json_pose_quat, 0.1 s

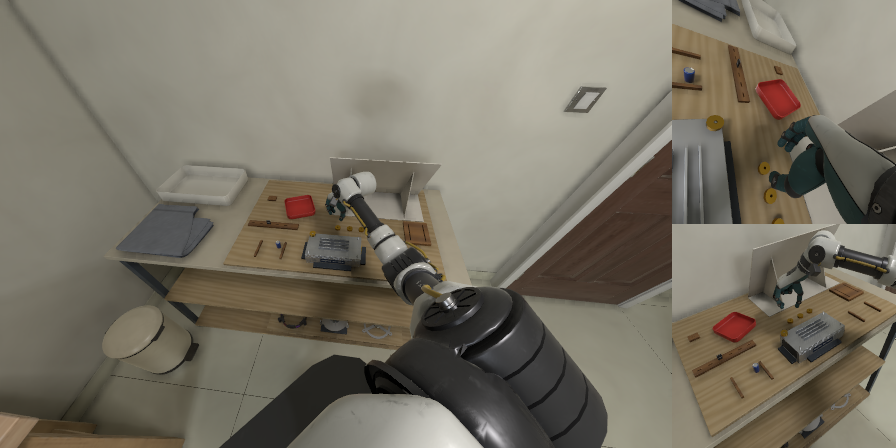R 558 -466 106, 0 0 -100, 100 3 0, 38, tips 15 20 124, 23 73 125, 6 73 125, -10 40 65, -22 39 59. Base. Head -39 45. Camera 57 -57 719, 54 -44 -72, -63 -78 0
{"arm": {"position": [0.558, -0.466, 0.106], "rotation": [0.001, 0.695, 0.719, -0.001], "gripper": 0.038, "thumb": [0.015, 0.020, 0.124], "index": [0.023, 0.073, 0.125], "middle": [0.006, 0.073, 0.125], "ring": [-0.010, 0.040, 0.065], "little": [-0.022, 0.039, 0.059]}, "base": [0.000, 0.000, 0.000], "head": [-0.681, 0.792]}

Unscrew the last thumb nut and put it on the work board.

{"arm": {"position": [0.558, -0.444, 0.111], "rotation": [-0.004, 0.815, 0.580, -0.002], "middle": [0.006, 0.074, 0.125], "ring": [-0.010, 0.040, 0.066], "little": [-0.021, 0.039, 0.059]}}
